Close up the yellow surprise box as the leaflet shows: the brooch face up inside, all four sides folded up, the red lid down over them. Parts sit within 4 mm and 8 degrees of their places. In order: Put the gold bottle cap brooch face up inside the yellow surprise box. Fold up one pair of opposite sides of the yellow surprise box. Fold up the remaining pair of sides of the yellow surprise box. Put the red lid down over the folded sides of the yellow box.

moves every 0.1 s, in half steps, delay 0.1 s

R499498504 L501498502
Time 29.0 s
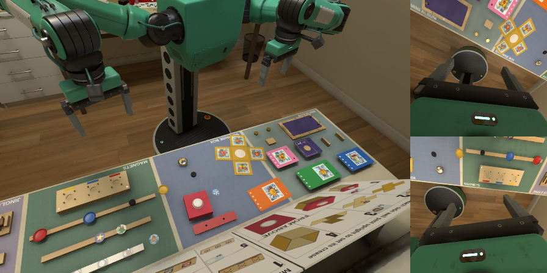C547 R441598351500600499424500435110e375545417 L559600414500600501424500435110e621571478

B497501494
R501498502 L499498504 B489502479
B479504461
B473506450
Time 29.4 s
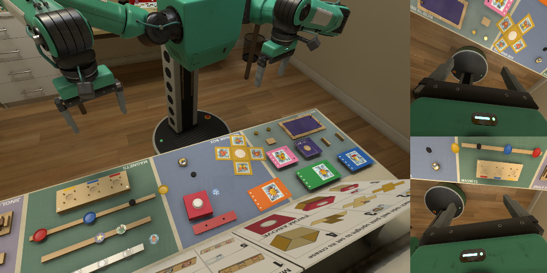C547 R433598355500600500422500438110e371545422 L553601413499600501421500438110e619571476

B472506448
B477505455
B485503470
hold
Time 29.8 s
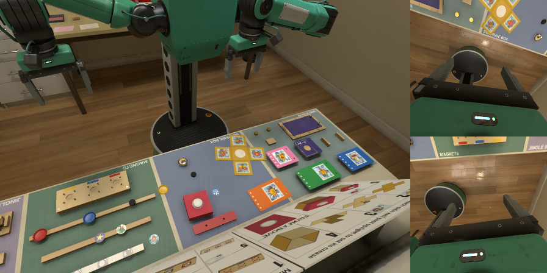C547 R404597376500600499414500450110e354545450 L531600416500600500413501450110e606571468

hold
hold
hold
R497494510
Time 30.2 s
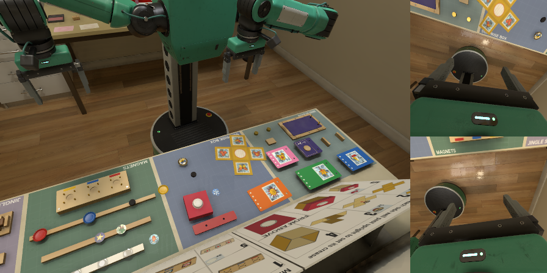C547 R404598376500600500413500450110e352545454 L531601415500600501413500451110e604571467

hold
hold
hold
hold
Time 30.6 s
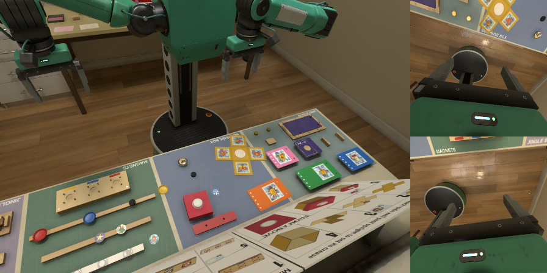C547 R403598377500600500413500450110e351545454 L531600416500600501413500451110e604571467

hold
R523510500500506500497 L511508502500498500493e510488509
R549522496500514500491 L525520498500496500482e519478519
R573534492500520500500 L536530494498494501500e526472527
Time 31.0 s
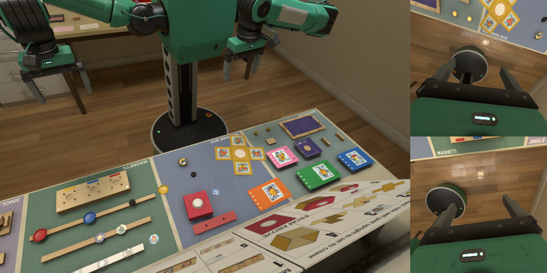C547 R405599377500600500412500452108e352545453 L531601416500600501413501451103e605570468

R585540490498524501495 L542536494500492500487e528486526
R589542488498526501500e539490434 L549538494500492500500
R591542488499526498494e551476434 L551542493500490500488
R593544489499526498500 L551546495500490500500
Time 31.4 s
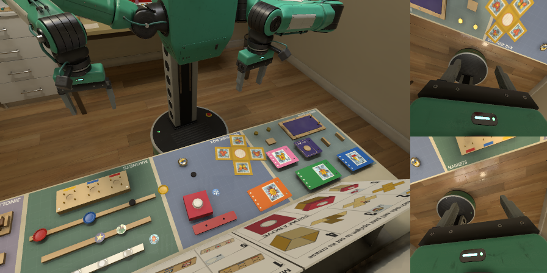C547 R422607374499600499405499468096e358544440 L540609414500600501416501446079e611567473

R592544490499528498495 L551546495498490501487
R591542488497528499500 L551544495498492501500
R591542488497526499495 L551544493500492500487
R593542487499526498500 L551544493500490500500
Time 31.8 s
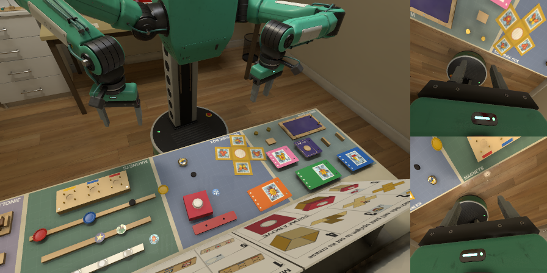C547 R442617371499600500401499487085e373536427 L551619412500600500420500440054e617574478

R593542487499526498494 L552544493499490498487
R593542487497526499500 L551544495499490498500
R593542487497526499495e596498441 L551544493498490501488
R593542487499526498500e578528437 L551544493500490500500
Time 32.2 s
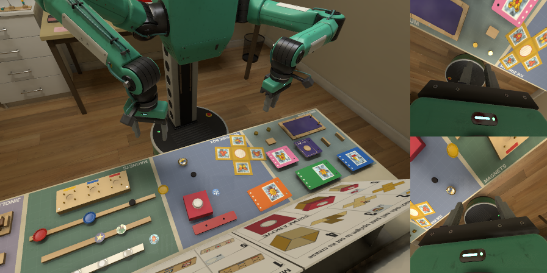C547 R465629367499600500400499509069e394531414 L564631410500600501425501434019e622579482

R588544486499526498494e565550437 L551544493500492500492
R576548488497528499500e567544447 L544542493500492500500
R563552491497526499495e563536457 L543536496500492500494
R539552495497524499500e546532467 L533526497497494499500
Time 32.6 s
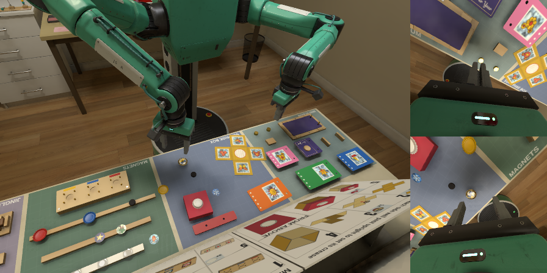C547 R481638365499600500404499527063e409537402 L573639408500600501429501429006e625584485

R513548500498520501500e528528478 L523520499497496499500
R501528502e518512490 L513510500500498500500
R498508501499502498500
hold
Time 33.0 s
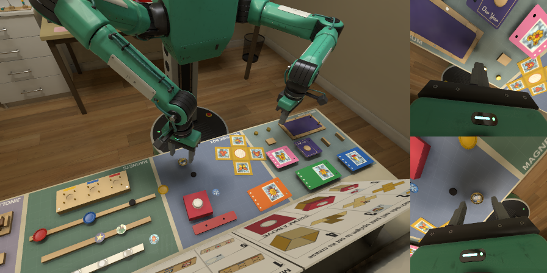C547 R486648364499600500408499539058e416542397 L579644407500600501432500427000e627587487

hold
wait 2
R501496504 L499496504
R499494504
hold
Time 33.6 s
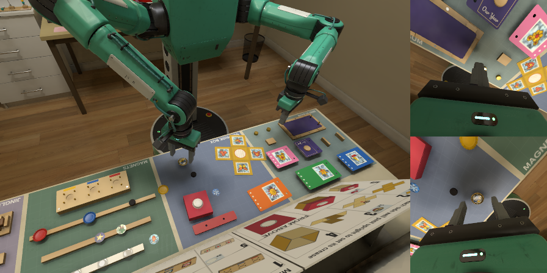C547 R486648364499600499408500539058e415542397 L578644407500600501432500427000e627587487

hold
hold
R504514501500500500490
R506528498
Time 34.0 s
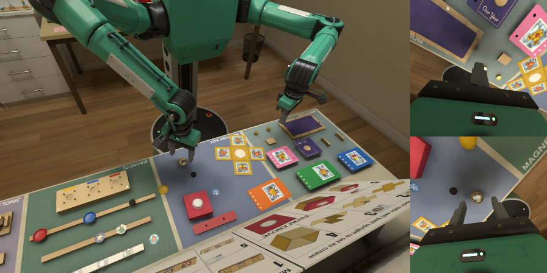C547 R486648364499600499408500539058e415542398 L578644407500600501432500427000e627587487

R504532499
R501526502
R499512503
hold
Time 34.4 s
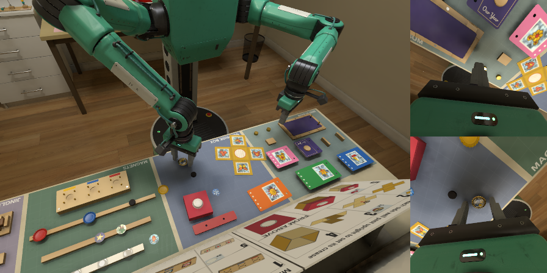C547 R487654363499600500408500539048e418545395 L578644407500600501432500427000e627587487

hold
R501498502500500500479
hold
hold
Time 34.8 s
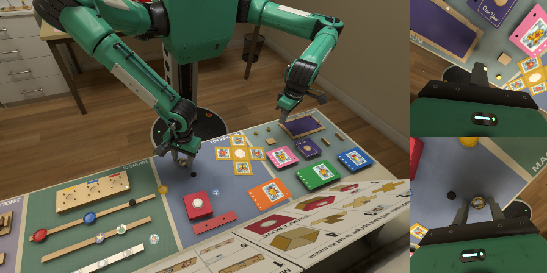C547 R487654363499600500408500539036e418545395 L578644407500600501432500427000e627587487

hold
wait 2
R508476506
R520458508500502500500
R543462513498514501500e522498497
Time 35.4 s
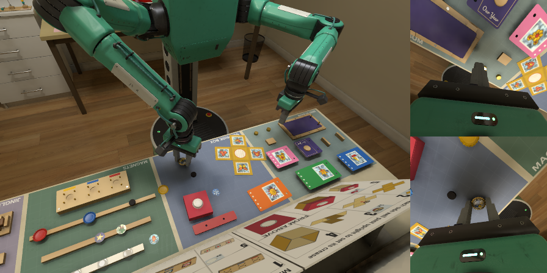C547 R487653364499600500408500539032e418544396 L578644407500600501432500427000e627587487

R567478517498526501500e542512486
R581492521500530500500e554524479
R586498521500532500500e558532478
R586500523500534500500e548556473
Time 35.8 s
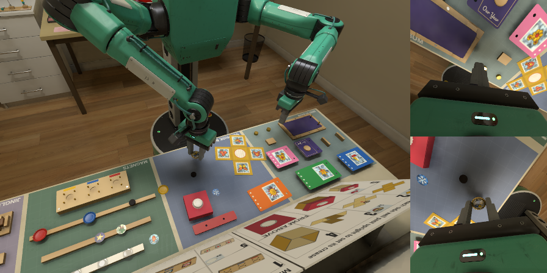C547 R500648367499600499415499553032e425545394 L578644407500600501432500427000e627586487

R569496521499528498500e529562475
R534498512499514498500e512540485
hold
hold
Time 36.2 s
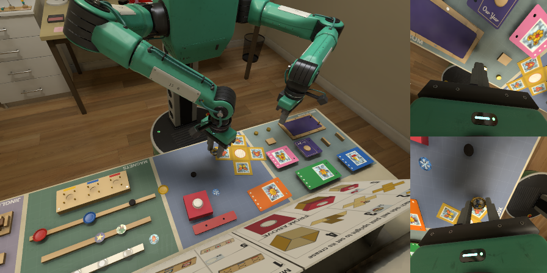C547 R514648370499600500427499569032e432554390 L578644407500600501432500427000e627587487

R499498503
R498494501
R482482491500494500500
R462466481500486500500
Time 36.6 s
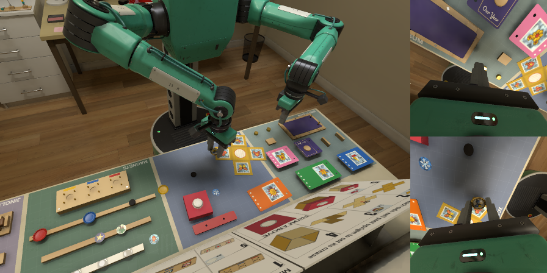C547 R514647370499600500427500568032e431554390 L578644407500600501432500427000e627587487

R442454473500480500500
R428448470500478500500
R417454469500476500500
R411462469500476500500
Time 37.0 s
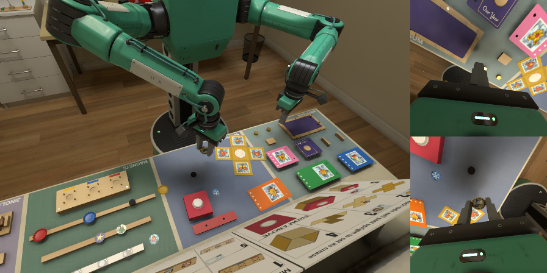C547 R503639365500600499419500558032e419552392 L578644407500600501432500427000e627587487

R407468471500476500500e432492523
R408468472500474500500e436486528
R406468473500474500500e441484531
R406470473501476502500
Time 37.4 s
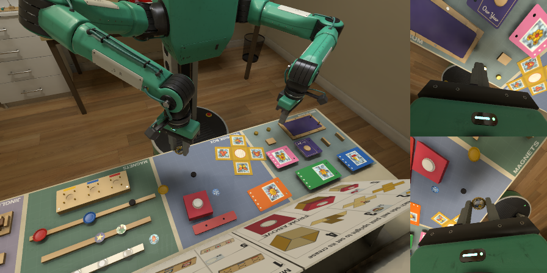C547 R486632358500600499410501544032e402550398 L578644407500600501432500427000e627587487

R408468472501476502500
R408470472500476500500
R408470472498474501500
R409468474498474501500
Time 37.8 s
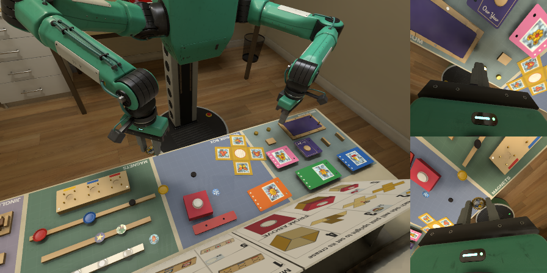C547 R463625351501600500403501524032e388551405 L578644407500600501432500427000e627587487

R409468474501476502500
R413472475501478502500
R430476480500482500500
R449480486498486501500
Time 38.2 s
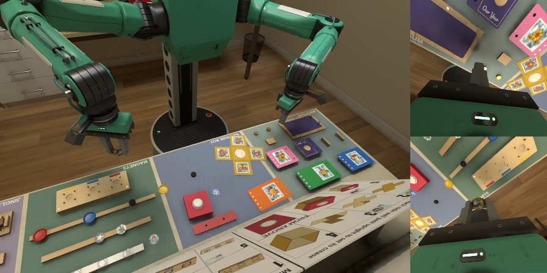C547 R443619345501600500400501505032e376556411 L578644407500600501432500427000e627587487

R472488493
hold
R501498502501500502500
R501498504
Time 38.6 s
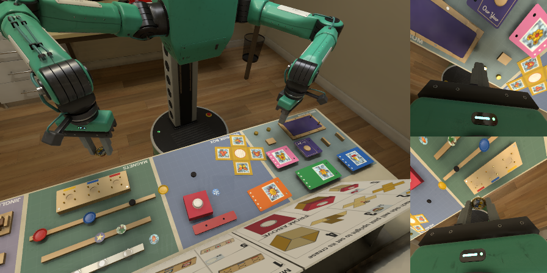C547 R435617342501600499400501499032e373557413 L578644407500600501432500427000e627587487

hold
R499496504
R495494504
R490492501499502498500
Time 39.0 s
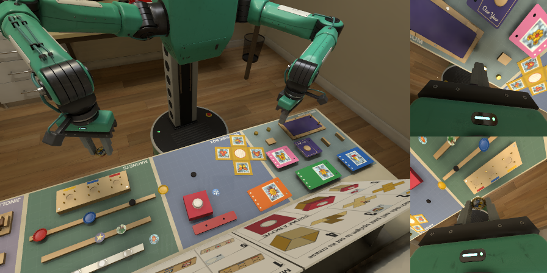C547 R435617343500600500400500499032e373557413 L578644407500600501432500427000e627587487

R484490501499504498500
R479490501497506499500
R473488503497506497500e487504511
R470486504497506497500e484498516
